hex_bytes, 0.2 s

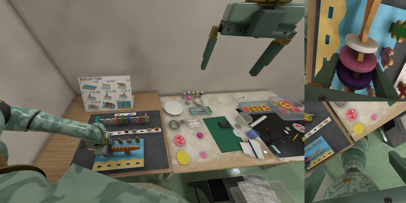R 200 126 249, 0 100 0, 96 0 -26, 110. L -252 624 213, 0 100 0, -8 0 100, 54. Base. Camera 720, 0 71 70, 100 0 0

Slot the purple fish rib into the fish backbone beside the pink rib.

80080080080080080000080080080080080080074A800800800
